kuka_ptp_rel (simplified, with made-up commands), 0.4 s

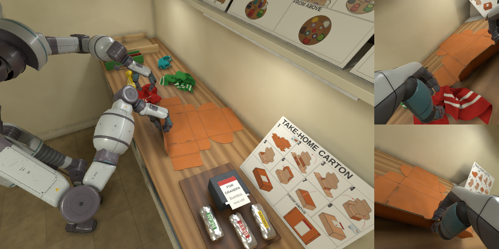R joints 74 24 -63 117 14 -101 70, 680 32 918, 12 -2 -99, 99 -9 12, 0, tips 21 47 152, 30 63 153, 5 69 153. L joints 40 68 -19 135 43 -80 53, 572 330 958, 2 1 -100, -100 -6 -2, 40, tips 21 -28 153, 30 -87 154, 6 -88 155. Torso joints 462. Base. Camera 748 -696 1659, 5 71 -70, 100 -6 2

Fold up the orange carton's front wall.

R: PTP_REL {A1 -0.01, A2 0.03, A3 0.02, A4 -0.04, A5 0.03, A6 0.07, A7 -0.01}
L: PTP_REL {A1 1.15, A2 1.51, A3 -1.05, A4 -1.55, A5 7.44, A6 8.77, A7 -16.17}
L: GRIP(39.8)
